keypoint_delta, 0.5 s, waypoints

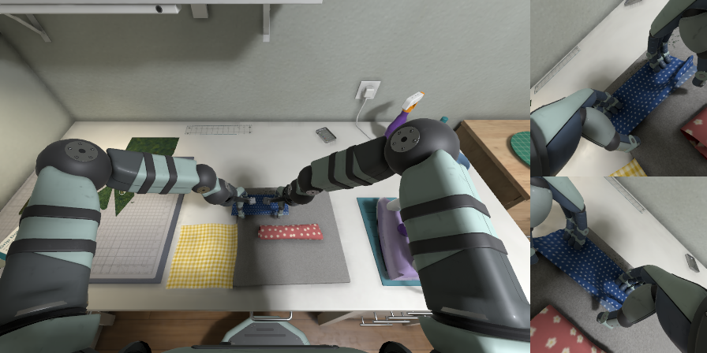R 44 664 380, -20 96 -21, -4 21 98, 54, tips 12 6 104, 18 73 105, 3 72 105, -10 73 102. L -72 663 377, 22 95 -23, -5 -22 -97, 55, tips 12 -5 104, 18 -73 105, 3 -73 105, -11 -73 102. Base. Head 0 52. Camera 817, 0 79 61, 100 0 0

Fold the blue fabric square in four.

R500501506501501498500501507t500500500i500500500m500502501r500501500 L501501506500503507499499499t500500500i500500500m500500500r500499500 B500500500 E498500
